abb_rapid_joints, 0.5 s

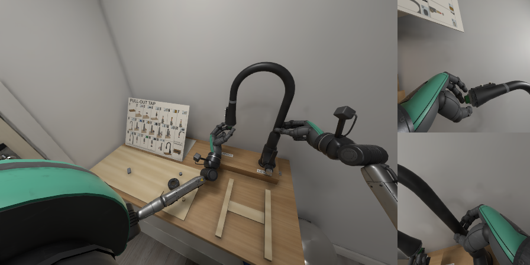R joints 43 19 -31 92 46 -44 65, 631 21 1033, 16 90 -40, 99 -17 1, 19, tips 23 29 124, 22 64 125, 6 62 124, -10 43 56, -22 42 51. L joints 15 24 -26 88 -112 -42 -114, 597 214 1001, 66 -47 58, -59 -81 2, 23, tips 14 -20 125, 21 -69 125, 4 -46 120, -10 -42 58, -22 -41 53. Torso joints 269. Base. Head 32 31. Camera 119 48 1339, 67 46 -59, 53 -84 -5
T_ROB_R: MoveAbsJ [43.4,18.6,-31.4,92.0,45.9,-43.7,65.3], vmax, fine, tool0;
T_ROB_R: g_MoveTo 18.7;
T_ROB_R: Set_thumb [22.7,29.3,123.6];
T_ROB_R: Set_index [22.2,63.7,124.5];
T_ROB_R: Set_middle [6.0,62.3,123.9];
T_ROB_R: Set_ring [-9.9,43.1,56.2];
T_ROB_R: Set_little [-21.8,41.8,50.6];
T_ROB_L: MoveAbsJ [15.1,24.4,-26.3,88.0,-112.4,-42.4,-113.9], vmax, fine, tool0;
T_ROB_L: g_MoveTo 22.7;
T_ROB_L: Set_thumb [13.6,-20.2,124.7];
T_ROB_L: Set_index [21.4,-69.3,125.1];
T_ROB_L: Set_middle [4.0,-46.5,120.3];
T_ROB_L: Set_ring [-9.7,-41.6,57.8];
T_ROB_L: Set_little [-21.6,-41.0,52.5];
Set_torso [269.4];
Set_base [0.0,0.0,0.0];
Set_head [32.4,31.3];

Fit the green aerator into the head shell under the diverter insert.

T_ROB_R: MoveAbsJ [43.6,18.4,-31.6,91.4,46.1,-43.5,65.0], vmax, fine, tool0;
T_ROB_R: g_MoveTo 4.0;
T_ROB_R: Set_thumb [22.7,71.2,101.6];
T_ROB_R: Set_index [20.4,43.3,116.0];
T_ROB_R: Set_middle [5.2,43.9,114.5];
T_ROB_R: Set_ring [-10.0,42.9,56.0];
T_ROB_R: Set_little [-21.4,41.9,50.5];
T_ROB_L: MoveAbsJ [15.3,24.2,-26.4,87.7,-112.4,-42.2,-113.9], vmax, fine, tool0;
T_ROB_L: g_MoveTo 26.6;
T_ROB_L: Set_thumb [13.8,-20.3,124.7];
T_ROB_L: Set_index [21.3,-68.7,124.9];
T_ROB_L: Set_middle [2.3,-55.7,127.3];
T_ROB_L: Set_ring [-9.9,-41.0,58.3];
T_ROB_L: Set_little [-21.3,-41.0,52.4];
